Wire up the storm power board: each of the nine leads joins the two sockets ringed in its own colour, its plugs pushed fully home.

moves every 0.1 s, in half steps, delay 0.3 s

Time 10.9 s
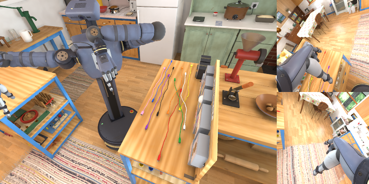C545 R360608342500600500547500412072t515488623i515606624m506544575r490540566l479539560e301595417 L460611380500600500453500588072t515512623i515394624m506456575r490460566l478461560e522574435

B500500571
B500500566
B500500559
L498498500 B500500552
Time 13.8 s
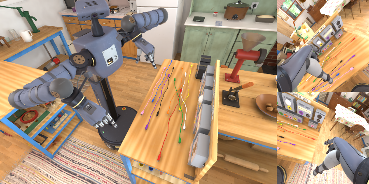C545 R460630337504597524585509448072t515488623i515606624m506544575r490540566l479539560e364611353 L505610413500600500416500554072t515512623i515394624m506456575r490460566l478461560e532574491

R607560599517490505500e603542479
R604556611515490506500e613542487
R599552624511488504500e620536497
R593546634509486506500e619528505
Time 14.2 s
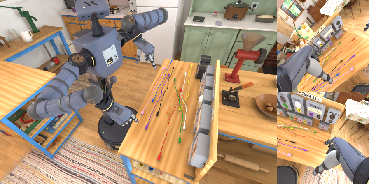C545 R482644352501592539587518454072t515488623i515606624m506544575r490540566l479539560e384622346 L505610413500600500416500554072t515512623i515394624m506456575r490460566l478461560e532574491

R583540641506486507500e620518512
R570538647502486505500e618516522
R559534649500486504500e615512531
R546528648499484504500e610504538
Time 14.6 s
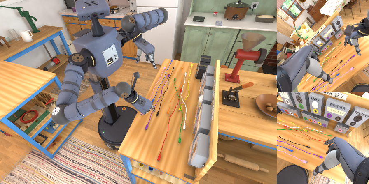C545 R503655379492588547590527465072t515488623i515606624m506544575r490540566l479539560e409630345 L505610413500600500416500554072t515512623i515394624m506456575r490460566l478461560e532574491

R536528635492486503500e605500544
R543530593478492502500e599492548
R553528539463498500500e588482548
R561518494448502501500e579476549
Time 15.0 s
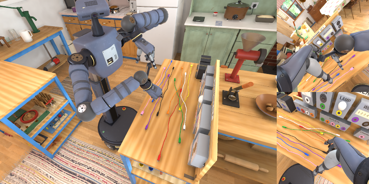C545 R516663410483587546592531475072t515488623i515606624m506544575r490540566l479539560e435632351 L505610413500600500416500554072t515512623i515394624m506456575r490460566l478461560e532574491

R558504474442506500500e574468551
R551490469443508497500e564466550
R544480470448510496500e554470548
R536476476455510495500e545474544
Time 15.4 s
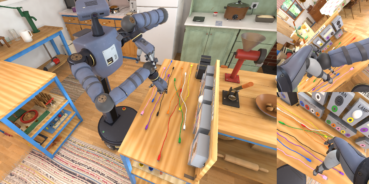C545 R527669421480596522592526471072t515488623i515606624m506544575r490540566l479539560e455628362 L505610413500600500416500554072t515512623i515394624m506456575r490460566l478461560e532574491

R529472477459510494500e536476538
R521470474463508496500e527480530
R516472476471506497500
R510482485482506497500
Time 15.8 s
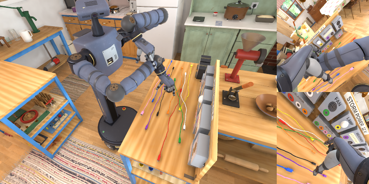C545 R537666413482597486590510458072t515488623i515606624m506544575r490540566l479539560e467622372 L505610413500600500416500554072t515512623i515394624m506456575r490460566l478461560e532574491

R503490493490504498500
R501496498
hold
hold
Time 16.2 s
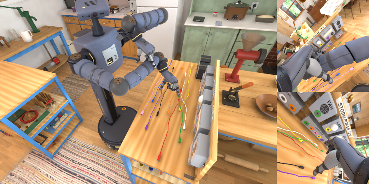C545 R541660408484593466588498452072t515488623i515606624m506544575r490540566l479539560e471618377 L505610413500600500416500554072t515512623i515394624m506456575r490460566l478461560e532574491

E501500
E516503
E544508
E578515
E605520
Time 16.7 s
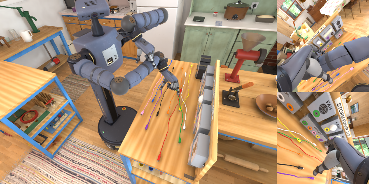C545 R541660408484592465587497451072t515488623i515606624m506544575r490540566l479539560e471617378 L505610413500600500416500554072t515512623i515394624m506456575r490460566l478461560e532574491

E615522
E606520
E579514
hold
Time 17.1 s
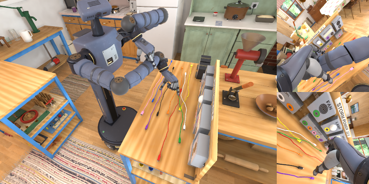C545 R541660408484592465587497451072t515488623i515606624m506544575r490540566l479539560e471618378 L505610413500600500416500554072t515512623i515394624m506456575r490460566l478461560e532574491

hold
hold
hold
hold
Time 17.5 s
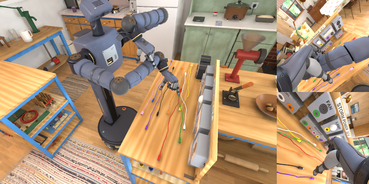C545 R541660408484592465587497451072t515488623i515606624m506544575r490540566l479539560e471618378 L505610413500600500416500554072t515512623i515394624m506456575r490460566l478461560e532574491

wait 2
R501524497497496502500t500507502i500493502 L500468500t500493502i500507502e484468512
R501552493491494505500t500512501i500489501 L501434502t500488501i500511501e468436525
R500570488488492507500t500511501i500488501 L503410510t500489501i500512501e463428532
R500578488487492505500t500511500i500488500 L511408524502498499500t500489500i500512500e465436540
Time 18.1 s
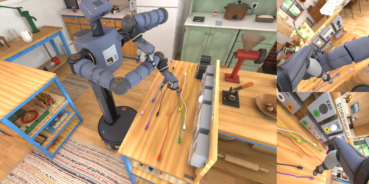C545 R541660408484592465587497451072t515488623i515606624m506544575r490540566l479539560e471618378 L505610413500600500416500554072t515512623i515394624m506456575r490460566l478461560e532574491

R501580490487492505500t500510500i500488500 L531438554505496497500t500490500i500512500e484456562
R502574492487492505500t500511500i500488500 L548478581507496496500t500489500i500512500e510486579
R505562493489492504500t500511500i500488500 L556504595508494498500t500489500i500512500e525508585
R504552495491494505500t500510500i500488500 L557512596508494498500t500490500i500512500e527518584
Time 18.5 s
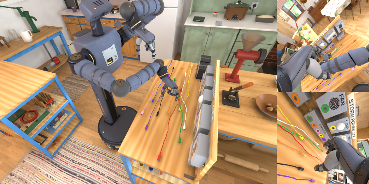C545 R541673405482588457590497456051t515501625i515591625m506544575r490540566l479539560e471623379 L506594415500600501416500554051t515499625i515409625m506456575r490460566l478461560e525560498

R501540493493496504500t500509500i500488500 L555512593509494495500t500491500i500512500e521518585
R499530494494496501500t500509500i500495500 L552512592509494495500t500491500i500505500e507508593
R498516497t500509500i500495500 L551514593510494497500t500491500i500505500e500510594
Rt500504499i500493499 L552516595510494497500t500496499i500507499l501500499e505524587
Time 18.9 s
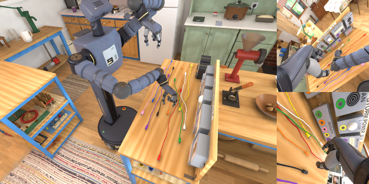C545 R542687403481584448592497461030t515515625i515575626m506544575r490540566l479539560e472629381 L518592434502600506414499550030t515485625i515425626m506456575r490460566l478461560e529560515

Rt501518495i502477493m500500497r500500498l500501498 L555520593510494497500t501482495i502523493m500500497r500500497l501500498e509536580
Rt500503499i500497499m500500499r500499500l501500500 L558526589510494497500t500497499i500503499m500500499r500500499l501500500e505540578
Rt501515496i502490496m500500498r500500498l501500499 L557534585511494496500t501485496i502510496m500500499r500500499l500500499
Rt499494502i498512503m500500502r500500501l500500501 L555540581510494494500t499506502i498488503m500500502r500500501l500500501
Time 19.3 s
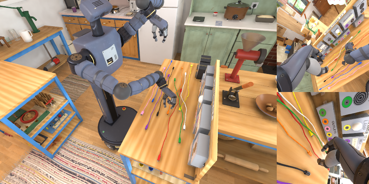C545 R541691402481582446593497463015t515525625i516566625m506544574r490540566l479539560e472631382 L529595455505599512411499546016t515475625i516434625m506456574r490460566l479461560e530564535

L555550577510492494500t499506502r500500501
Ri498510503 L556556574511492496500i498490503
Rt500497501 L556564570511494496500
L554570563510494494500e489552554
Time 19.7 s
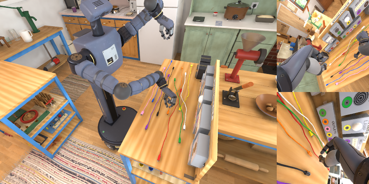C545 R542691402481582446593497463000t516536622i517556622m506544573r490540565l479539559e472631382 L542602474507598519409498542000t516464622i517444622m506456573r490460565l479461559e531574552

L551574558510494494500
L549576555509494495500
L551580554509492495500
L553580553510492494500
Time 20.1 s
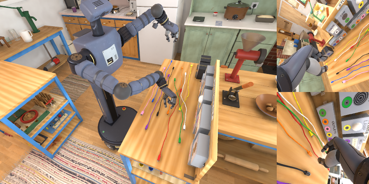C545 R542691402481582446593497463012t515528624i515565625m506544575r490540566l478539560e472631382 L554616489509596527407498537012t515472624i515435625m506456575r490460566l479461560e530586564

L553580553511494496500
L551580554509494495500
L551578554509494495500
L551578554510494494500
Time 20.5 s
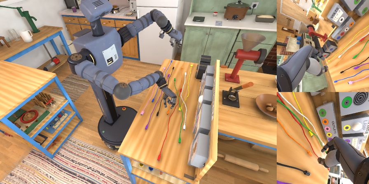C545 R542691402481582446593497463012t515528624i515565625m506544575r490540566l478539560e472631382 L565633501511593535405499532012t515473624i515435625m506456575r490460566l479461560e528597572

L551580554510494494500
L551580554510492494500
L551580554509492495500
L550582552509494495500
